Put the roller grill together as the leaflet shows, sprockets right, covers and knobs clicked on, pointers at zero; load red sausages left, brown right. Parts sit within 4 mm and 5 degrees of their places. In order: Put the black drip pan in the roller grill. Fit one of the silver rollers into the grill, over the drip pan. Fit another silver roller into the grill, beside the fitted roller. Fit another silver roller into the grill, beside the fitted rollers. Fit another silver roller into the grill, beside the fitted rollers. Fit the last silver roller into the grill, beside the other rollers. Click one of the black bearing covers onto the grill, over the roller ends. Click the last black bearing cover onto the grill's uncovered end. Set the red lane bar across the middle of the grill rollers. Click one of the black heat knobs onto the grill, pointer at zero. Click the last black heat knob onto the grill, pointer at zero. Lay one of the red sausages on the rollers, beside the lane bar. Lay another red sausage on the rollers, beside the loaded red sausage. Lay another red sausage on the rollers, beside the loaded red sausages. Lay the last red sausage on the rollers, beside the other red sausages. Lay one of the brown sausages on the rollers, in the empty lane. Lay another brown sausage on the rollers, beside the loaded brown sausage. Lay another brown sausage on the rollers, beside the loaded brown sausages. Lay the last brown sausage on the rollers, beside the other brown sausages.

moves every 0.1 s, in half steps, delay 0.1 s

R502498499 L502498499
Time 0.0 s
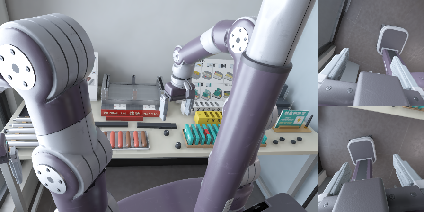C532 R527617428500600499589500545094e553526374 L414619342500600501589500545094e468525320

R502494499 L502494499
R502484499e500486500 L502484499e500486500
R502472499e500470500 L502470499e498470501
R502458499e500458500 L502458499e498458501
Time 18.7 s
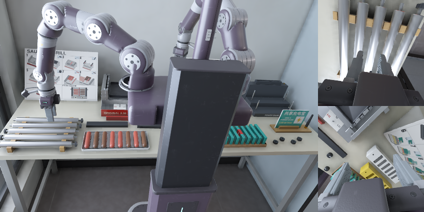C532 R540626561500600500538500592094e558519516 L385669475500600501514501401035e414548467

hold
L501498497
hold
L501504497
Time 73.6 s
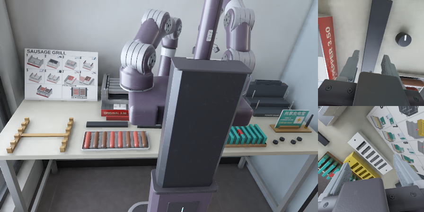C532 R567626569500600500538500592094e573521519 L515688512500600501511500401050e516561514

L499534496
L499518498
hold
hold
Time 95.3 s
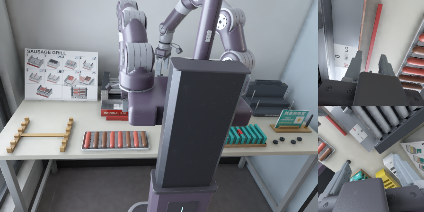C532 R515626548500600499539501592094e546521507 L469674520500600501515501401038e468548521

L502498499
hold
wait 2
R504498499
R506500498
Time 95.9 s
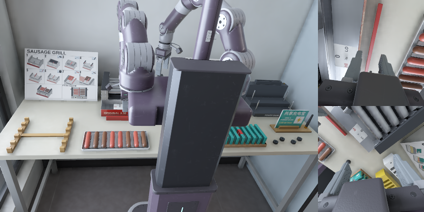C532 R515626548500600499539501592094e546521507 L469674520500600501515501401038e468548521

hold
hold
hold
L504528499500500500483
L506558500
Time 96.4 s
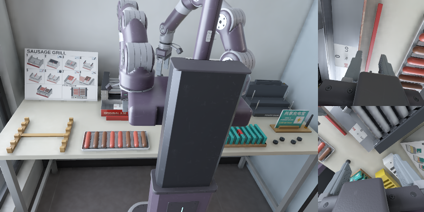C532 R516626548500600499539501592094e546521507 L469675520500600501515501401037e468550521

L506566500
L504558499
L503546497
L501534497
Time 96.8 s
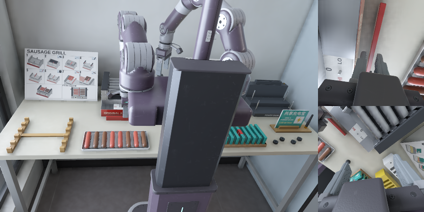C532 R516626548500600499539501592094e546521507 L470688520500600500515501401021e468563524

L501518497
R501498497
hold
L502496499500500500479
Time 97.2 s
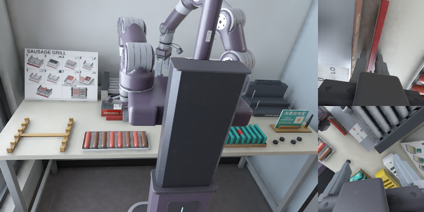C532 R516626548500600499539501592094e546521507 L470692520500600501515501401021e468566524

hold
hold
hold
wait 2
L501472497
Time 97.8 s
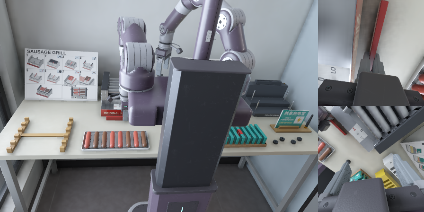C532 R516626548500600499539501592094e546521507 L470692520500600501515501401009e468565524

L501442497
L502416499
L501402502500498500500
L502394514500488500500
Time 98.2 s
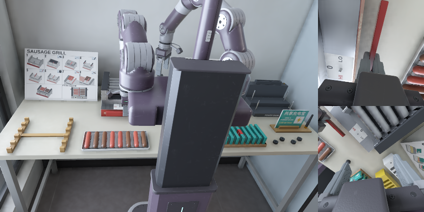C532 R516626548500600499539501592094e546521507 L470679520500600501515502401009e469550521

L504392526499476498500
L505396536497468499500
L505400542498462501500
L508424544498460501500
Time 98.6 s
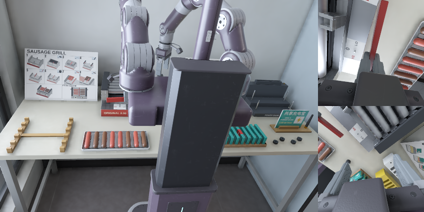C532 R516626548500600499539501592094e546521508 L470657526500600502533502406009e473529514

L508448544499460498500
L508472546499460498500
L506488546500460500500
L506498546500460500500
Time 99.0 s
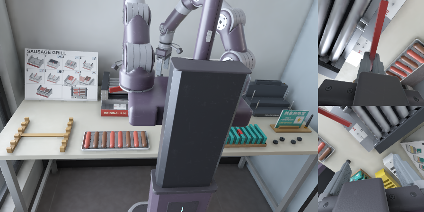C532 R516626548500600499539501592094e546521507 L472648536500600501559500419009e476526512

L506498544502462499500
L508498544502462499500
L508498544500460500500
L508496544500460500500
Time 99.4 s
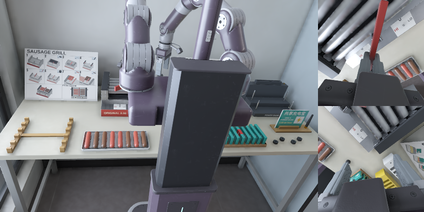C532 R516626548500600499539501592094e546521507 L473648545500600501579500439009e477529515

L506498544502460499500
L506498544502462499500
L506496544500462500500
L507496542500462500500
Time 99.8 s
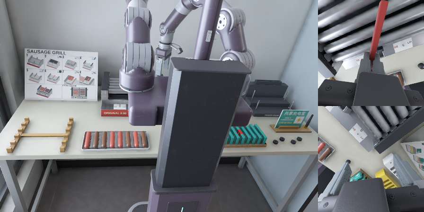C532 R516626548500600499539501592094e546521507 L474648555501600501593500464009e478533518

L508498544503460501500
L506498544503460501500
L505498542500462500500
L507496542500462500500
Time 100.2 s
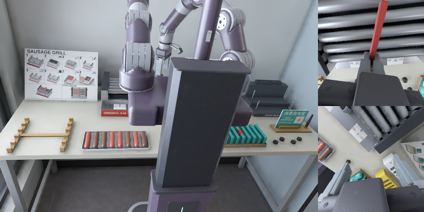C532 R516626548500600499539501592094e546521507 L475648565500600501600500493009e480537521

L506500538502466499500
L503518524502478499500
L503532510502488499500
L503524501
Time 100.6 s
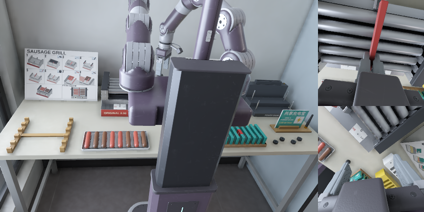C532 R516626548500600499539501592094e546521507 L476650571501600500599499513009e480544524

L502506499
hold
L501498497
L501500497
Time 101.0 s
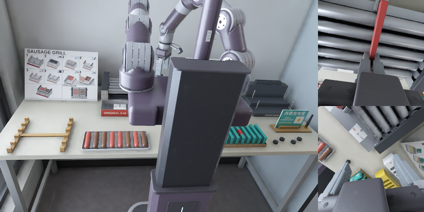C532 R516626548500600499539501592094e546521507 L476653572501600501599499515009e480544524

L500510500
L501522502501502502500
L502522499
L502518499
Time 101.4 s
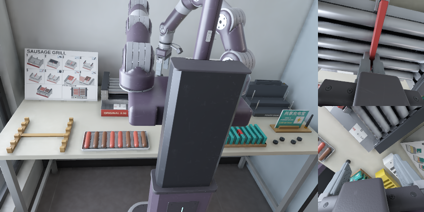C532 R516626548500600499539501592094e546521507 L476656572500600501599500514009e480547525

L501508497500500500500
L501506497
hold
hold
L501488497
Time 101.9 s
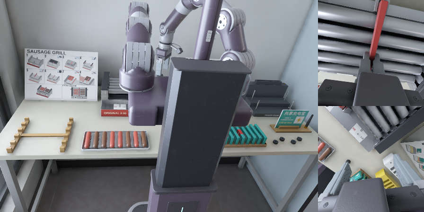C532 R516626548500600499539501592094e546521507 L476657572500600500599500514009e480549525

L501476497
L501476497
hold
hold
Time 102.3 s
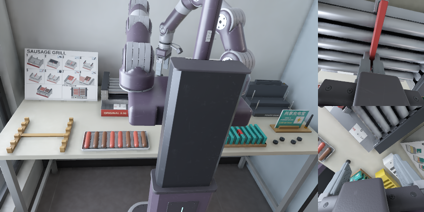C532 R516626548500600499539501592094e546521507 L476654572500600501599500514009e480546524

hold
L501506502
L501514502503500501500
L502516499
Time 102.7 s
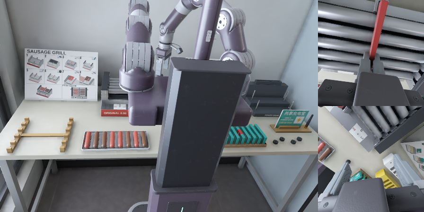C532 R516626548500600499539501592094e546521507 L476655573500600501599500514009e480547525

L503512497
L501506497
hold
L501498497
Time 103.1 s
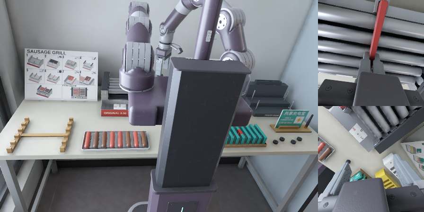C532 R516626548500600499539501592094e546521507 L476658573500600502599500514009e480548525

hold
L501498497
L501504497
L501510497
L502508499
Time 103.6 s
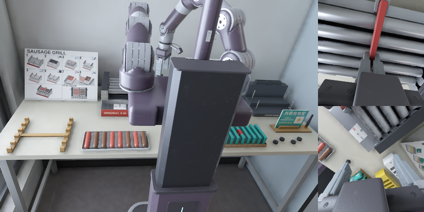C532 R516626548500600499539501592094e546521507 L476659572500600502599500514009e480549526

hold
L501498497
hold
L501498497500500500515
hold
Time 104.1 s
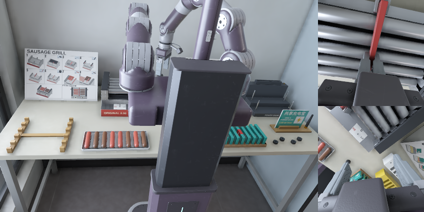C532 R516626548500600499539501592094e546521507 L476659573500600502599500514021e480550526

hold
L501498497
L501494497
L501474497
L501452497
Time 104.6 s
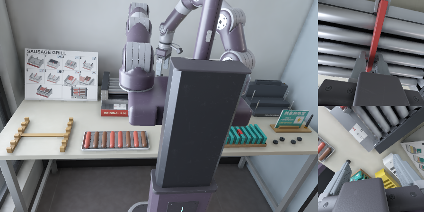C532 R516626548500600499539501592094e546521507 L476659572500600502599500514024e480548525

L501442497
L501448497
L503468495
L501488497
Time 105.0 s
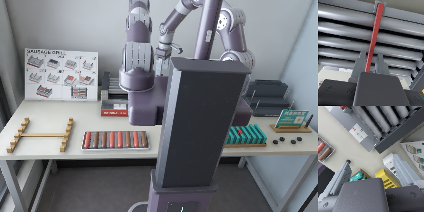C532 R516626548500600499539501592094e546521507 L476648572500600503599500514024e481541523

hold
hold
hold
B494494500
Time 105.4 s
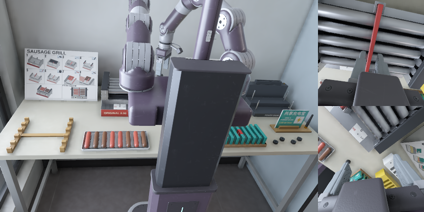C532 R516626548500600499539501592094e546521507 L476648572500600502599500514024e480541523

B484484500
B473473501
B465466501
B460461501
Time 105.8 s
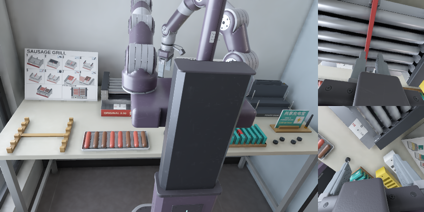C532 R523626542500600499538501592094e557520499 L484648566500600502599500514024e492540514

B458458501
B461460501
B467467501
B476476501
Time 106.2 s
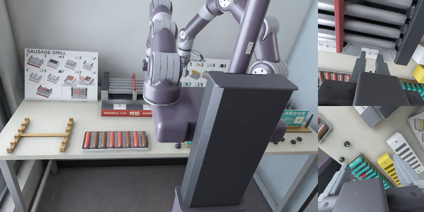C532 R543626526500600499538501592094e574521486 L504647551499600502599500514024e509541500

B487487501
hold
hold
R494500502
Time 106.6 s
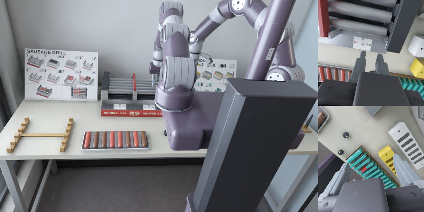C532 R548626523500600499538501592094e578521483 L508648547499600502599500514024e513541497

hold
hold
hold
hold
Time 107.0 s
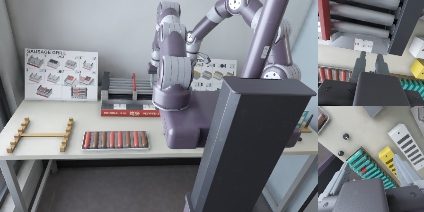C532 R548626523500600499538501592094e578521482 L508648547500600502599500514024e513541497

hold
R503500501 L501500497500502500522
R520498510 L509502481500510500500
R542498520 L517506461500520500500
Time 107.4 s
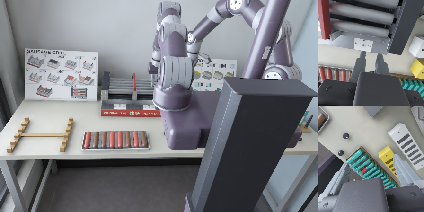C532 R548626523500600499538501593094e579521483 L508648547500600502599500513042e513540497

R562498531 L525516446500528500500
R573500540 L530524436500532500500
R575500544 L531534433498536501500
R571500540 L531540432498536501500
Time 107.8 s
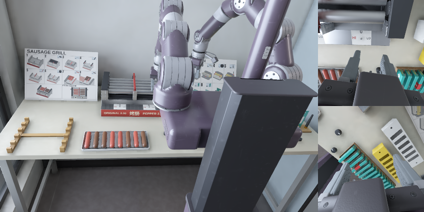C532 R561626530499600499538501593094e586521488 L513653535500600502600500492046e516537495

R556498533 L529540432500536500500
R541498523 L528540430500536500500
R522498510 L528540430499536498500
R509498501 L528542430497536499500
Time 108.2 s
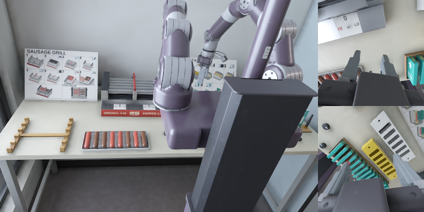C532 R571626537499600499538501592094e591521490 L518662521500600502594501466046e519540496

L528542430498536501500
Re499500503 L530540434500536500500e524530497
L530538436500536500500
L528536437500534500500
